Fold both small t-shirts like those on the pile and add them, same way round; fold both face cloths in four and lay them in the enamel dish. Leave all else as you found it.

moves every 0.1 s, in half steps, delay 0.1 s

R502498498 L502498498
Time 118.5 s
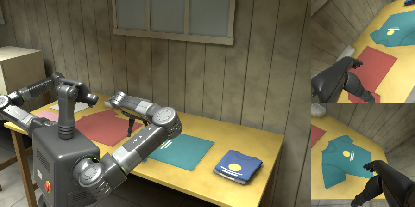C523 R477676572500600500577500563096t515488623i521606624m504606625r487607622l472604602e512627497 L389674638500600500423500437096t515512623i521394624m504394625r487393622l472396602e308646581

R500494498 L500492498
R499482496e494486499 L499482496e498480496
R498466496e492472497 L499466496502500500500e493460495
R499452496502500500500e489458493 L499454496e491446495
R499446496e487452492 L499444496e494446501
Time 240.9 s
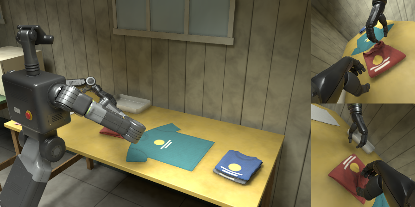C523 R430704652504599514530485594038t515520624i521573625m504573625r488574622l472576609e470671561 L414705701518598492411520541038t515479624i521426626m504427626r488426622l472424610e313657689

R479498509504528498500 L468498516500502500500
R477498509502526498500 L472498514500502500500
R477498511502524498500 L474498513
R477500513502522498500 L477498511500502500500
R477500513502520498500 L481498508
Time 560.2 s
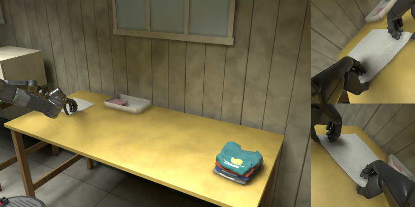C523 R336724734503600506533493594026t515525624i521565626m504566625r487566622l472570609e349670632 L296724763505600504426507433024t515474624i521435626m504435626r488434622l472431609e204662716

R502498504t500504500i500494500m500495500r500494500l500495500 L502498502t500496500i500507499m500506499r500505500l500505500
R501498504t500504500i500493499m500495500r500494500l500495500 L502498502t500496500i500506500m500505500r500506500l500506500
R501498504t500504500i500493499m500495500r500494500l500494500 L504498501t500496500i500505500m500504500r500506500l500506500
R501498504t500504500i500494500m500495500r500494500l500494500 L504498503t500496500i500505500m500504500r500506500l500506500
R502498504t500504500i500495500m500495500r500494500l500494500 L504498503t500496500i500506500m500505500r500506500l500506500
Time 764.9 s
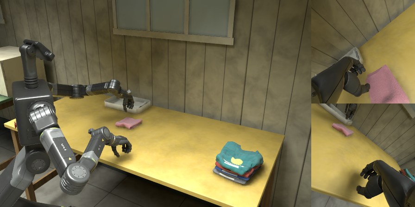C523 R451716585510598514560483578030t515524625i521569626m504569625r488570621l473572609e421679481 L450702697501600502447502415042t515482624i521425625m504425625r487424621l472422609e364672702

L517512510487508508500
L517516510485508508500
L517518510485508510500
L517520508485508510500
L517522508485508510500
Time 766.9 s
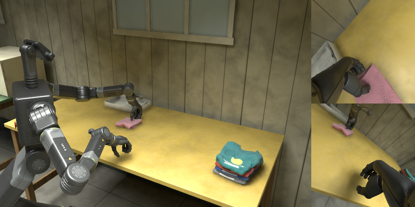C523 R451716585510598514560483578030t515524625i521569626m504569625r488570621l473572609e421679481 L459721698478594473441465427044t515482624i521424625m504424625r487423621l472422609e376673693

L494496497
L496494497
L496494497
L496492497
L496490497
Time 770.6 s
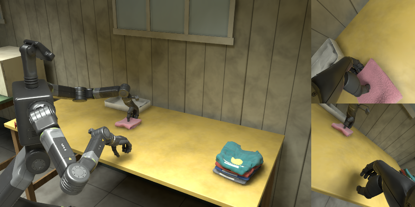C523 R451716585510598514560483578030t515524625i521569626m504569625r488570621l473572609e421679481 L454721695479594474441467427037t515477624i521426625m504425625r487428621l473426609e371675696

L503498506496500502500i500504500m500504500r500502500
L503498506496500502500t500494499m500501500r500504500l500503500
L503498506496500502500t502480495i500510498m500505499l500503500
L501498506496500502500t504466486i499517495m500509497r500503500l500503500
L501500506t504464483i499520493m500512496r500503500l500503500
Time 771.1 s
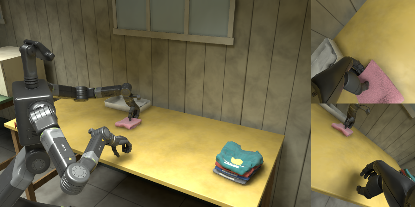C523 R451716585510598514560483578030t515524625i521569626m504569625r488570621l473572609e421679481 L455721697477593471442462428016t516464622i521435624m504432624r488432621l472430609e373674695

L503500506498500502500t503476487i499516495m500510497r500505500l500504500
L502500504496500502500t503480490l500504500
L502500504496500502500t503480489i500518494m500508498r500504500l500505500
L501500506496500502500t503479488i500519493m500508498r500504500l500504500
L503498506496500502500t503478487i499520492m501509497r500504500l500504500
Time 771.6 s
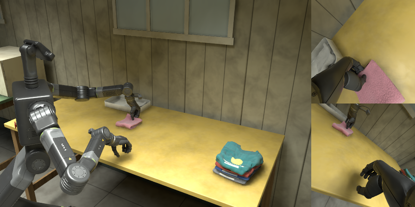C523 R451716585510598514560483578030t515524625i521569626m504569625r488570621l473572609e421679481 L456722698474591468443459429000t517452618i521439624m504439623r488438621l472437609e375673694

L503498506496500502500t503477487i499520492m501509497r500503500l500503500
L503500506i499521492r500503500
L501500504496498502500m500509497l500502500
Lt503476486i499522491m500510496r500502500
L498500502498500502500m500510496l500502500
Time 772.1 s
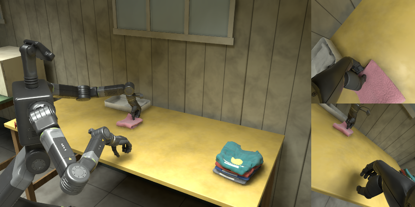C523 R451716585510598514560483578030t515524625i521569626m504569625r488570621l473572609e421679481 L457722699472590465444455430000t516452619i519439625m504441624r488443621l472441609e377671693

Lt504475485i500523490r500502500
Lt503475485m501510496l500502500
hold
L498498498m501510496r500501500
Li496523491
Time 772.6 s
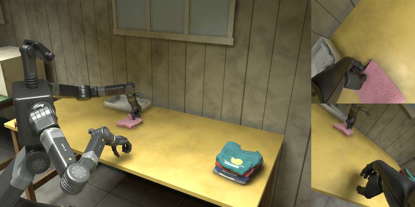C523 R451716585510598514560483578030t515524625i521569626m504569625r488570621l473572609e421679481 L457722699472589465444455430000t519451619i524439625m505442624r488445621l472443609e378671693

Lt502475484
Lt502474484m500510496r500501500l501501500
Lm500510496r500502500l501502500
Li489518492
Lm500511495
Lt503475484i492521491
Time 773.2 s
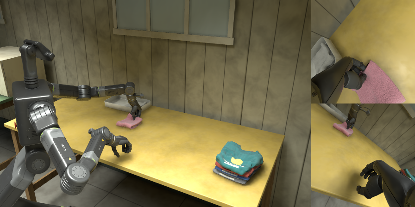C523 R451716585510598514560483578030t515524625i521569626m504569625r488570621l473572609e421679481 L457722699472589465444455430000t515448619i523442625m504443625r488447622l473445609e378671693

Li499523490
Li499524489r500501500l500501500
Lt506475484m502512494
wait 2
L498496500
L496492501502500498500
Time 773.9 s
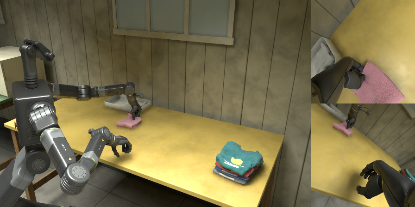C523 R451716585510598514560483578030t515524625i521569626m504569625r488570621l473572609e421679481 L457722699472589465444455430000t514448619i522442626m502443625r488448622l473446609e378671693

L496486499503498496500
L494482497505498495500
L494480497505498495500
L494482497507498495500
L493480495507498493500
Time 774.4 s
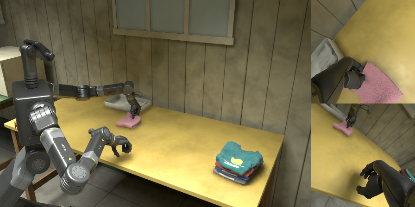C523 R451716585510598514560483578030t515524625i521569626m504569625r488570621l473572609e421679481 L456718698475591468444460428000t514448619i522442626m503443625r488448622l473446609e375672695

L493480493507498493500
L491480493509498493500
L491480493509498493500t506475484
L491482493509498493500
L491482491509498493500
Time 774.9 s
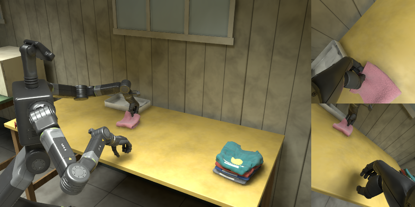C523 R451716585510598514560483578030t515524625i521569626m504569625r488570621l473572609e421679481 L455714697481595475443469424000t514448619i522442626m502443625r488448622l473446609e371672698

L489484491509498493500
L489486493507498495500
L491490493507498495500
L493490493507498495500
hold
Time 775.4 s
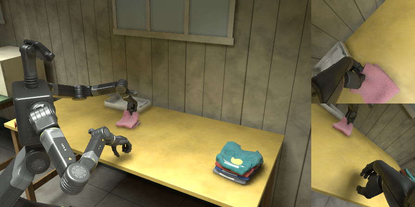C523 R451716585510598514560483578030t515524625i521569626m504569625r488570621l473572609e421679481 L453711695487598482443478421000t514448619i521442626m503443625r488448622l473446609e368673699

hold
hold
hold
L498496500
L496492499502500498500e497494506
L496488499504498498500e495492507
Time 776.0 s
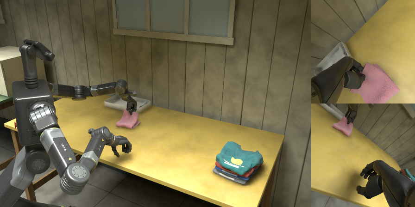C523 R451716585510598514560483578030t515524625i521569626m504569625r488570621l473572609e421679481 L453710695488598483443480421000t514448619i521442626m503442625r488448622l473446609e368673700

L494486497503498496500
L493486495503498496500
L491486493506500497500
L493486491506498497500
L491486491506498497500
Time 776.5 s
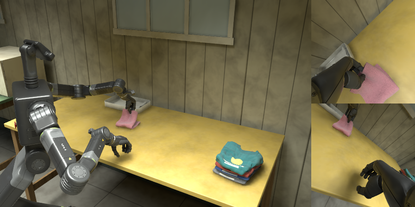C523 R451716585510598514560483578030t515524625i521569626m504569625r488570621l473572609e421679481 L452707694491599487443485419000t514448619i521441626m503442625r488448622l473446609e367672701

L491488489504498498500
L489490489504498498500
L488492487504498498500
L488492487
L490494485502498498500
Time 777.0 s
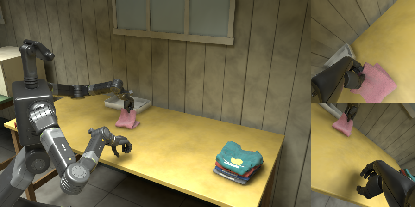C523 R451716585510598514560483578030t515524625i521569626m504569625r488570621l473572609e421679481 L450705691493599491444488418000t514448619i521441626m503442625r488448622l473446609e366673701

L490494487
L493496489
L495496495
hold
hold
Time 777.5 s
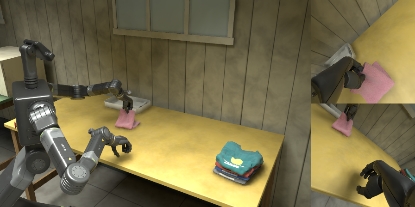C523 R451716585510598514560483578030t515524625i521569626m504569625r488570621l473572609e421679481 L449705688494599491445489417000t514448619i521442626m503442625r488448622l473446609e366673701

L498498500
hold
L495498495
L493500491
L490502487498500500500
L490504487
L493506491496500502500
L495508495495500505500
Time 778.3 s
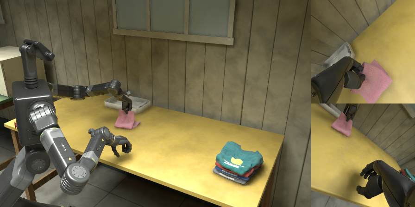C523 R451716585510598514560483578030t515524625i521569626m504569625r488570621l473572609e421679481 L447705686494599490445488418000t514448619i521442626m503442625r488448622l473446609e365674701

L498510498495500505500
L498512500494500503500
L498512502492500503500
L499512504493500505500
L501512504495500505500
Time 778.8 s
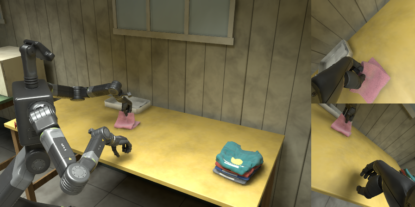C523 R451716585510598514560483578030t515524625i521569626m504569625r488570621l473572609e421679481 L447709685490598484445481418000t514448619i521442626m503442625r488448622l473446609e366675700

L500510502496500502500
hold
L498500500
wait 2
L501492506
L504486512
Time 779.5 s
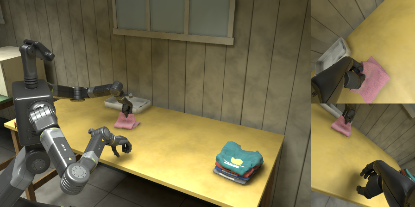C523 R451716585510598514560483578030t515524625i521569626m504569625r488570621l473572609e421679481 L447711686488598482446478419000t514448619i521442626m503442625r488448622l473446609e366676700

L506482515
L508484515
L508488517
L508492519498500500500
L509498521498498500500
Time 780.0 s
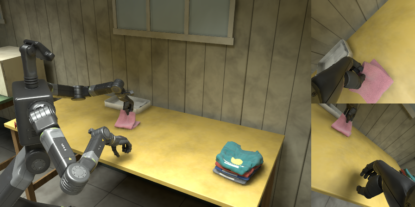C523 R451716585510598514560483578030t515524625i521569626m504569625r488570621l473572609e421679481 L449708690488598482446478419000t514448619i521442626m503442625r488448622l473446609e367673700

L509504521496498501500
L509510521496498502500
L507514521495498505500
L506514517493498505500
L504514516492498503500
